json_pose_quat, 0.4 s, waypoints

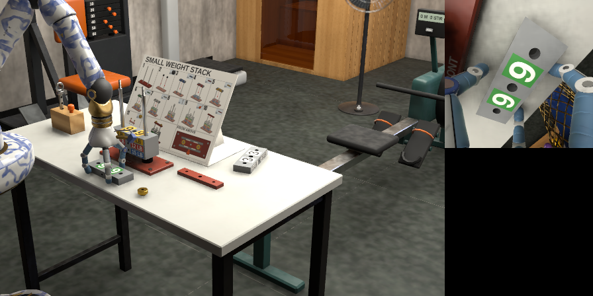R 330 -231 16, 0 0 -100, -100 2 0, 98, tips 0 -57 146, 49 29 147, -49 28 147. Base. Camera -644 -1589 773, 68 62 -39, 67 -74 0
{"arm": {"position": [0.330, -0.231, 0.016], "rotation": [0.001, 0.700, -0.714, 0.000], "gripper": 0.098, "thumb": [0.000, -0.057, 0.146], "index": [0.049, 0.029, 0.147], "middle": [-0.049, 0.028, 0.147]}, "base": [0.000, 0.000, 0.000]}

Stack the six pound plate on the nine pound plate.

{"arm": {"gripper": 0.070, "thumb": [0.000, -0.046, 0.146], "index": [0.036, 0.020, 0.147], "middle": [-0.035, 0.020, 0.147]}}
